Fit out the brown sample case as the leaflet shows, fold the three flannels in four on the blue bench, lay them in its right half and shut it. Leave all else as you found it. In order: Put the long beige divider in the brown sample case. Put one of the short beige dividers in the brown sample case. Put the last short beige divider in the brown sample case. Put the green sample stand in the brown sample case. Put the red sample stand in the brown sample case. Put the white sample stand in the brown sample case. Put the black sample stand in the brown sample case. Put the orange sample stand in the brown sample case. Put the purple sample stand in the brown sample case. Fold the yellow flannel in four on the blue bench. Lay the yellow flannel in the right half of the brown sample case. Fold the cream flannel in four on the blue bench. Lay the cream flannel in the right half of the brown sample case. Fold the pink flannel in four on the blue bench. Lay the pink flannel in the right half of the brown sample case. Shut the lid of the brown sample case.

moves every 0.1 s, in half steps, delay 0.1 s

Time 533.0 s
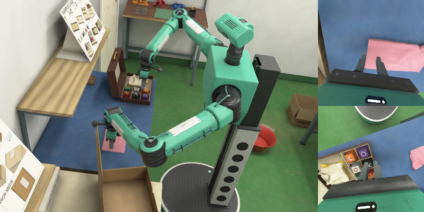C538 R514776651499600494483494402015e562686726 L478801541501600503506497600032e528723463

R504498502 Le498504504
R503498499
hold
hold
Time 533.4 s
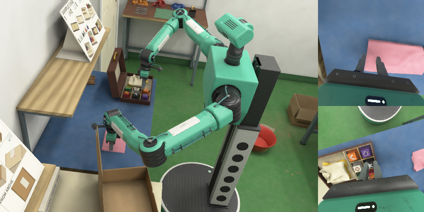C538 R514776653500600495486495401015e563686726 L478803541501600503506497600032e527724464

hold
L503504499
L504514497
L504520497
L501520498
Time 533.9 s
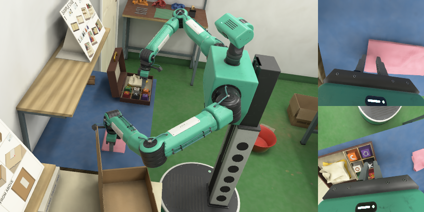C538 R514776652500600495486495401015e563686726 L479805541501600503506497600032e527724464

L501520498
L503518499
L503514499
hold
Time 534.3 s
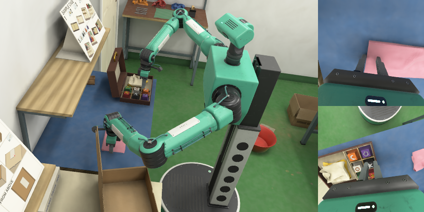C538 R514776652500600495486495401015e563686726 L479808541500600503506497600032e527726464

L503512499
L503508499
L503506499502498501500
hold
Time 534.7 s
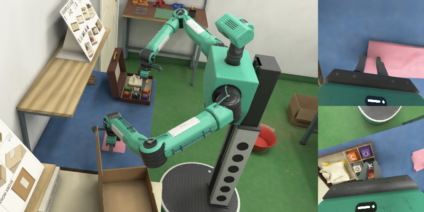C538 R514776652500600495486495401015e562686726 L479808541500600503505497600032e528726464

L503504499
hold
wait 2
L504504502500500500496
L503504504
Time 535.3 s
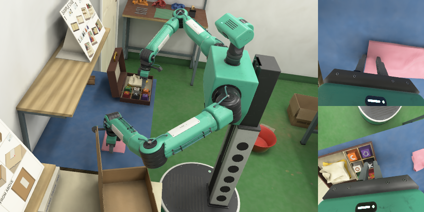C538 R514776652500600495486495401015e563686726 L479808541500600503505497600028e528726464

L503504506500500500496
L503504506
L504504505500500500496
L503504506
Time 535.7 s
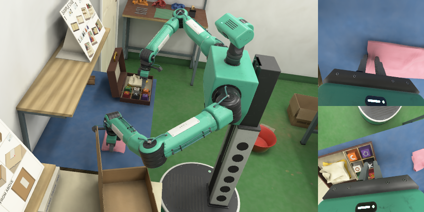C538 R514776652500600495486495401015e563686726 L479808541500600503505497600020e527727465

L503504506500502500496
L505504507
L505504507502500501496
L505504507
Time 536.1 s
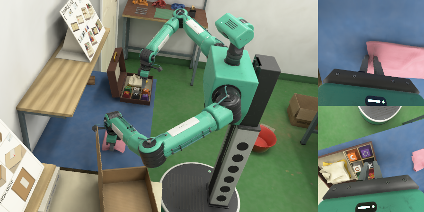C538 R514776652500600495486495401015e563686726 L479808542500600503505497600013e527727465

L503504506500500500497
L503504506
L503504506500500500497
hold
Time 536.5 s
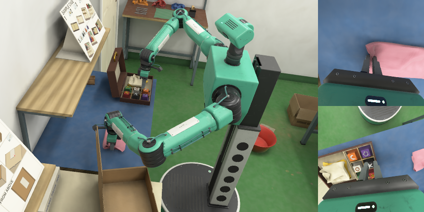C538 R514776652500600495486495401015e563686726 L479808543500600503505497600006e527727466

hold
hold
L504504502501502498497
hold
hold
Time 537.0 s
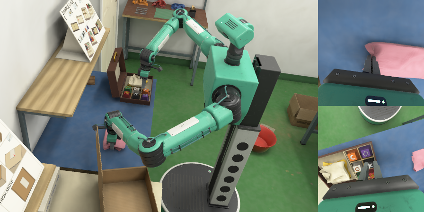C538 R514776652500600495486495401015e563686726 L479808544500600503505497600003e526727466

L502496505499500502500
L502490513497500501500
L504482518496500500506
L503474520493498501500
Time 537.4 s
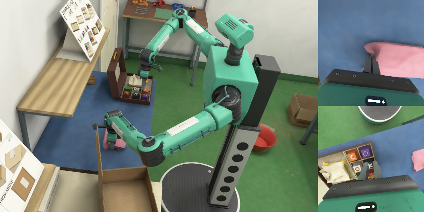C538 R514776652500600495486495401015e563686726 L479807545500600502505498600003e526727467

L504470522490500501500
L500468525490500501500
L500468525490500501500
L503468524491500500500
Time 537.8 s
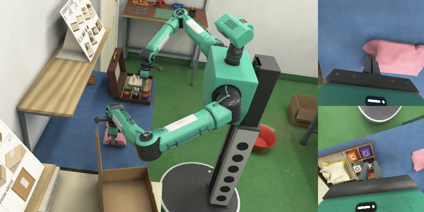C538 R514776653500600495486495401015e563686726 L479801550499600495505505600003e521723474

L502466526489500499500
L502468526488500501500
L503472529490500501500
L502474526490500501500
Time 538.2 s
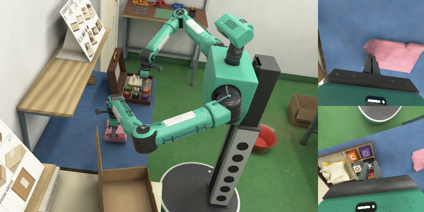C538 R514776653500600495486495401015e563686726 L479795555499599488505512599003e518721479

L501484514493500501500
L502494505
hold
hold
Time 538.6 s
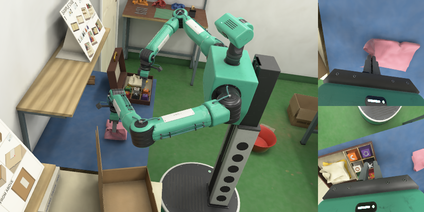C538 R514776653500600495486495401015e563686726 L479792559499599483505517598003e516719485

hold
hold
L501486510496500500500e490488522
L500474521490500501500
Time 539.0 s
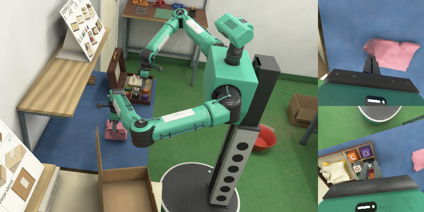C538 R514776653500600495486495401015e563686726 L479792559499599483505517598003e516719485

L502472530486500501500
L503482533487500500500
L502490535488500501500
L502500535487500502500
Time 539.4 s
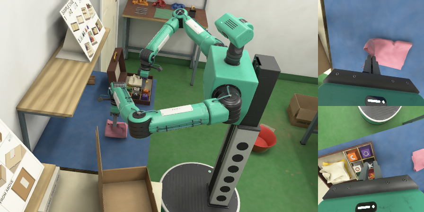C538 R514776653500600495486495401015e563686726 L478787567499596473505527596003e512716497

L502508535486500501500
L502514535486500501500
L501516532487500502500
L502518530488500501500
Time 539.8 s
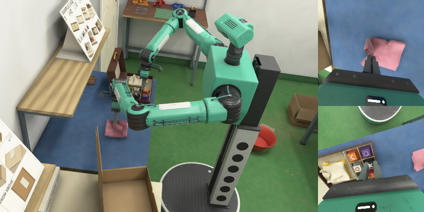C538 R514776653500600495486495401015e563686726 L478789574498593464505536593003e510717507

L503520529488500501500
L501522528490500501500e500508559
L501522528490500501500
L501524528490500501500
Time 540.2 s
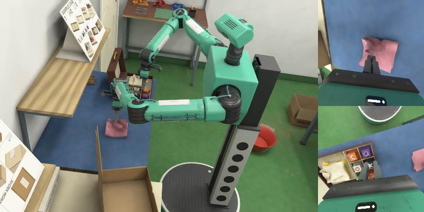C538 R514776653500600495486495401015e563686726 L478794581498590456504544590003e510719519

L502526526490500501500
L501526523490500501500
L502524522490500501500
L503524520493502501500
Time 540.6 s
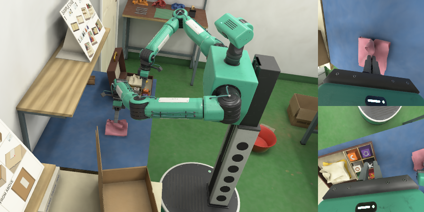C538 R514776653500600495486495401015e563686726 L478801588498586449504551586003e512724533

L501520514495502502500
L501514510495500502500
hold
L502500501500500500500
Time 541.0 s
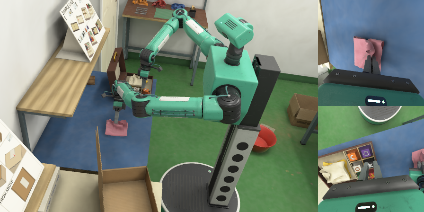C538 R514776653500600495486495401015e563686726 L478804590497584445504555584003e513726539

hold
hold
hold
hold
L503496499500500500519
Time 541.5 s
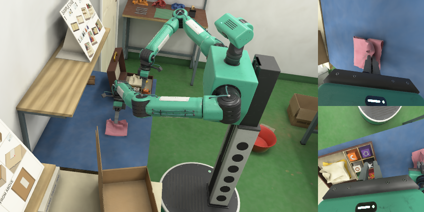C538 R514776653500600495486495401015e563686726 L478804590497584446504554584003e514726539

L504496502
L503494504
L503496504
L501496503
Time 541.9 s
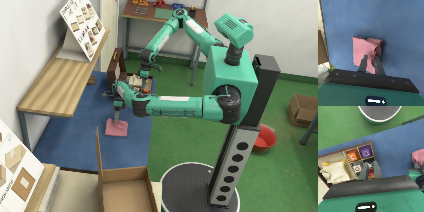C538 R514776653500600495486495401015e563686726 L478804591497584446504554584022e514726540

hold
hold
hold
L503500499504500500500
L503500499509500500500
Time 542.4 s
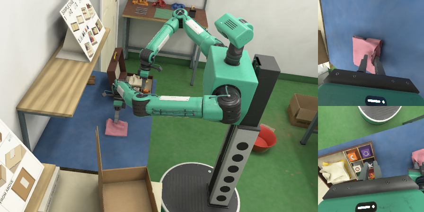C538 R514776653500600495486495401015e563686726 L478803592497584446504554584022e514726540

L504502497513500500500
L503502499516500500500
L505502503519500499500
L505502503520500497500
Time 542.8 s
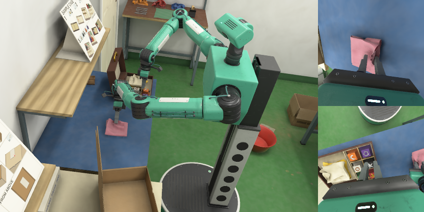C538 R514776653500600495486495401015e563686726 L478804592497588453504547588022e513726535

L505502503522500498500e495502472
L503502506521500500500
L506502510521500500500
L509502514522502498500
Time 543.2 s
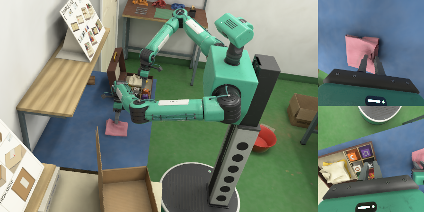C538 R514776653500600495486495401015e563686726 L479805594498595469505531595022e512727526

L505500516522500498500
L506500519521500500500
L507502520519500499500
L509502521517500498500
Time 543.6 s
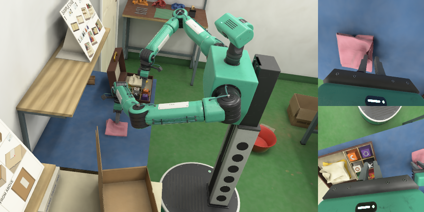C538 R514776653500600495486495401015e563686726 L480806598499599484505516598022e512729521

L506500519514500499500
L504498514512500499500
L503498506
hold
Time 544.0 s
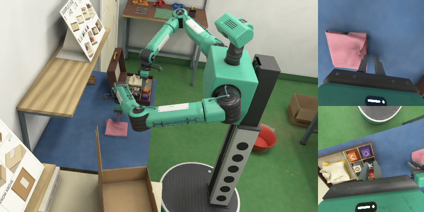C538 R514776653500600495486495401015e563686726 L481806601500600492505508600022e513731520

hold
hold
R501498498500502500519 L503486499502500501500
R499498497500504500500 L504474500504500502500
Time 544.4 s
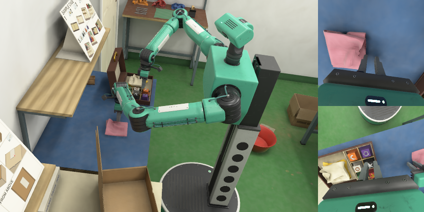C538 R514776653500600495486495401015e563686726 L481806602500600493505507600022e513731520

R498500495500506500500 L504464500504500500500e493478492
R496500491500510500500 L505460498504500500500e494480490
R492500489500518500500 L505458491504500502500e495480479
R491498488502524501500 L508460481504500502500
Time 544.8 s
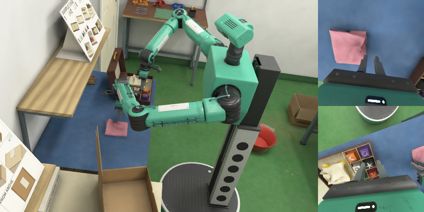C538 R513777652500600495479495402034e562686725 L482799602499600496505504600022e512727518

R490500485502526501500 L512462470504500502500
R488500480501526498500 L516466458503500504500
R487500477501526498500 L518468450
R484498475500526500500 L518470446502500501500
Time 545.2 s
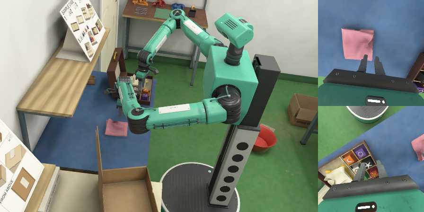C538 R510777648500600496461496408034e558686723 L484791595497600498505502600022e511724509

R483500477500526500500 L519472444504500502500
R482500474501526498500 L520474442
R483502473501526498500e466494470 L519478444501500503500
R482502470502524501500 L519480447501500503500
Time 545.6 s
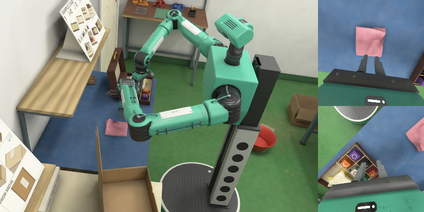C538 R506778643500600496442497419034e551685717 L488785582495600500505500600022e514721492

R480502469502524501500 L520482450
R478502465500524500500 L520482450e513484450
R476504460500524500500 L520484450499500502500
R474506456502524501500 L523484449
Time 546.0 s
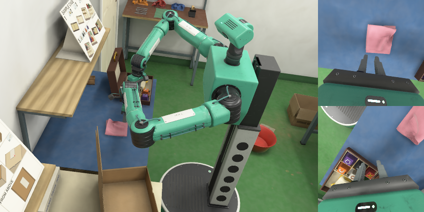C538 R500779636500600497428498431034e544685710 L492781571493600500505500600022e517718481

R473506454502524501500 L524486447
R474506452502526501500 L524484447500500500500
R472508451499526502500 L523486449
R470508450499524502500 L523488449501500503500
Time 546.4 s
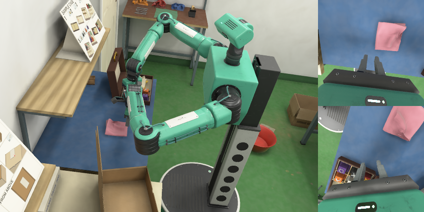C538 R495780627499600499417498444034e537686703 L497779562493600500505500600022e520716472

R470510450502524501500e461506442 L524488452
R471510448502524501500 L524488452
R470510450500524500500 L523490453
R471512453500524500500 L521492457
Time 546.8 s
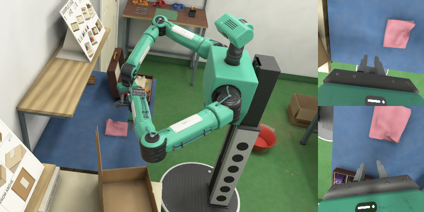C538 R487783614499600500408499462034e528689689 L502776550492600501505499600022e528715459

R473512454501522503500 L521494461499500502500
R474512456501522503500 L521494461e525486466
R474512456500520500500 L520494463e524486468
R474514459499516497500 L518494467
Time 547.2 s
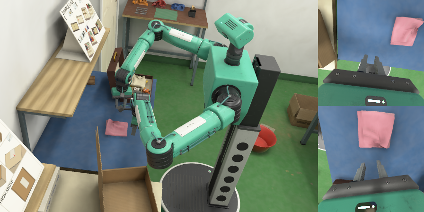C538 R482786606498600501403499476034e524691681 L505775542491600501505500600022e533713453

R474516459499514497500 L518496467
R473516461498514499500 L517496468499500502500
R474518459500514500500 L519496469
R474520459501514498500e486520445 L518496471
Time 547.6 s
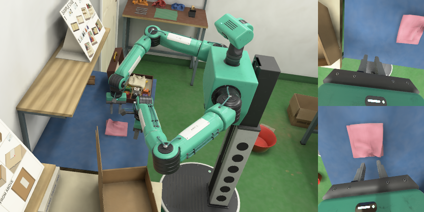C538 R476790597501600500401501487034e520696670 L509775535490599501505500600022e539712446

R476522460499516497500 L517496473
R475522462498516499500 L514498474
R476520464500514500500 L514498478
R479518468500512500500 L512498482501500503500
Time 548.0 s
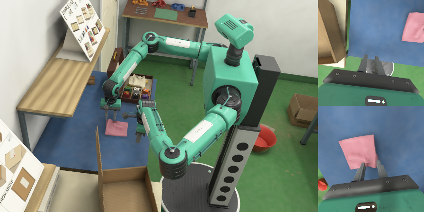C538 R469795587503600500400503499034e517702656 L512774528490599501506500600022e546711440

R482514474500510500500 L510498485
R489512483498508499500 L510498490
R495506493
hold
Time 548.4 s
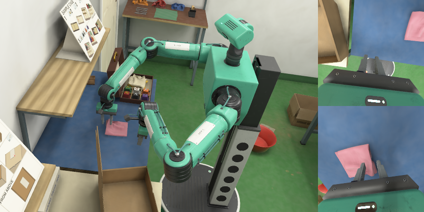C538 R466798582504600500400504505034e516706651 L514774525489599501505499600022e549711438

hold
L502498501
hold
hold
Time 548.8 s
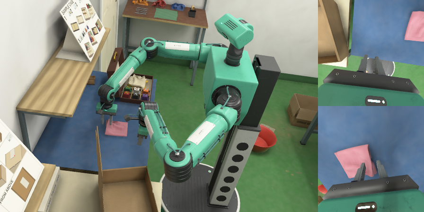C538 R466798582503600500400503505034e516706651 L514774525489599501505500600022e549711438

R501498503
L503496504
hold
L501498503
hold
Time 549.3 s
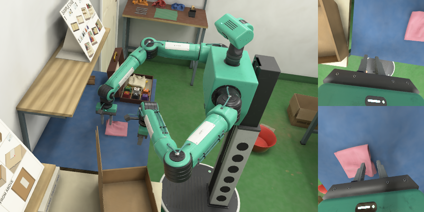C538 R466798582503600500400503505034e516706651 L514774526489599501505500600022e549711438

hold
R506504501502500501507
R513512500
R516516500
R513514500
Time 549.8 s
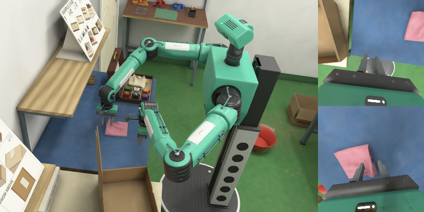C538 R468800582503600501400503505041e516707651 L514774526489599501505500600022e549711438

hold
R504500502
R502498501
hold
R502500501
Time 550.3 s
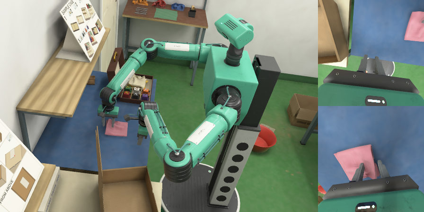C538 R469802582503600500400503505041e516707651 L514774526489599501505500600022e549711438

R504508502
R504518502
R502520501
R502520501
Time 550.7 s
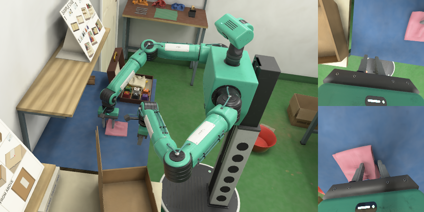C538 R469805582503600500400503505041e516710650 L514774526489599501505500600022e549711438

R503518504
R503514504
R503514504501500498500
R503512504
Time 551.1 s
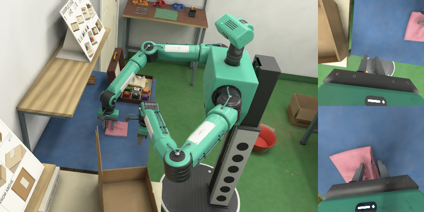C538 R469807582504600500400504505041e517711649 L514774526489599501505500600022e549711438

R503508504500500500500
R503506504
hold
R503504504
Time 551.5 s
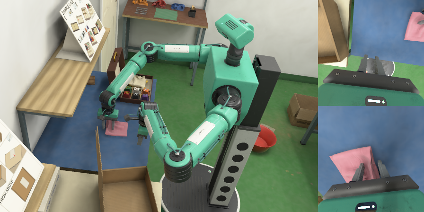C538 R469807582504600500400504505041e517712649 L514774526489599501505500600022e549711438

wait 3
R505504503501500503493
R508504502
R510504503500500500493
R507504504500500500493
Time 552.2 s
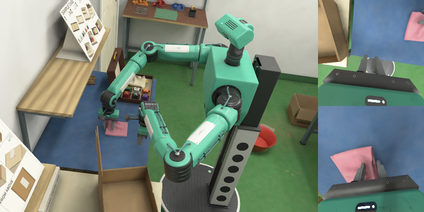C538 R470807582504600500400503505031e517711649 L514774526489599501505500600022e549711438

R507504504500500500493
R507504504500500500493
R505504503500500500493
R505504503501500503493
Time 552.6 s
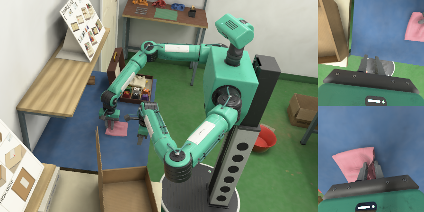C538 R471807582504600500400504505018e517711650 L514774526489599501505500600022e549711438

R505504503501500503493
R508504502500500500495
R508504502500500500496
R508504502500500500497
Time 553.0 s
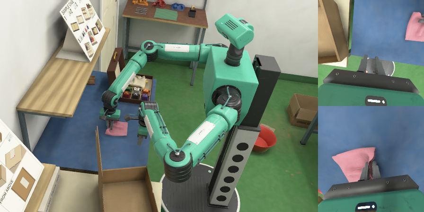C538 R471807582503600500400503505006e517710651 L514774526489599501505500600022e549711438

R508504502500500500497
R508504502
R508504502
R511504501
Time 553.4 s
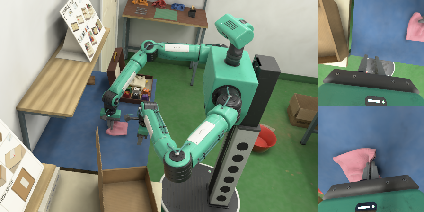C538 R472807582503600500400503505002e517710651 L514774526489599501505500600022e549711438

R511504501500500500497
hold
R508506502
R508506502501500498504
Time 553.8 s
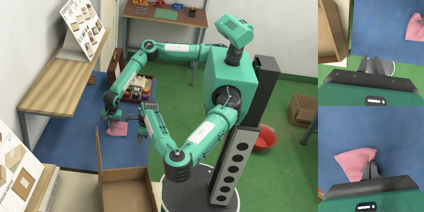C538 R473807582503600500400503505002e517710652 L514774526489599501505500600022e549711438

hold
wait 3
R506494501500500500500
R508488502
R508480502
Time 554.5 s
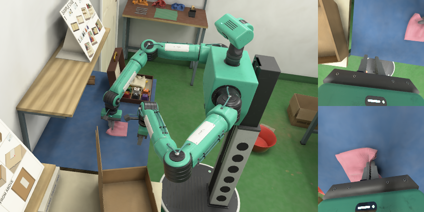C538 R473806582503600501400503505002e517709652 L514774526489599501505500600022e549711438

R509472500499500502500
R511464501500500504500
R512462502500500504500
R514466503500500504500
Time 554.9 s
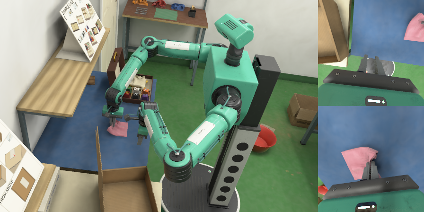C538 R475801582501600500400501505002e517705654 L514774526489599501505500600022e549711438

R514468503500500504500
R512474502
R510480503499500502500
hold
